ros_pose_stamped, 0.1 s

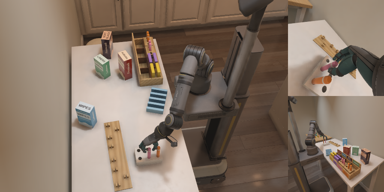R 400 387 114, 1 0 -100, 100 3 1, 27, tips 12 19 104, 18 59 105, 4 59 105. Base. Camera 534 1112 1373, -9 -64 -76, -99 14 1
pose: {position: {x: 0.4002, y: 0.3866, z: 0.1142}, orientation: {x: 0.698, y: 0.717, z: 0.003, w: 0.002}}
gripper: {position: 0.0274}
thumb: {thumb_x: 0.0124, thumb_y: 0.0193, thumb_z: 0.1042}
index: {index_x: 0.0176, index_y: 0.0592, index_z: 0.1054}
middle: {middle_x: 0.0036, middle_y: 0.0594, middle_z: 0.1050}
base: {forward: 0.0000, left: 0.0000, turn_left: 0.000}

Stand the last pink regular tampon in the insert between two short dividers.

pose: {position: {x: 0.4002, y: 0.3866, z: 0.1144}, orientation: {x: 0.698, y: 0.716, z: 0.003, w: 0.002}}
gripper: {position: 0.0192}
thumb: {thumb_x: 0.0124, thumb_y: 0.0234, thumb_z: 0.1042}
index: {index_x: 0.0176, index_y: 0.0540, index_z: 0.1054}
middle: {middle_x: 0.0036, middle_y: 0.0553, middle_z: 0.1050}
base: {forward: 0.0001, left: -0.0001, turn_left: 0.000}
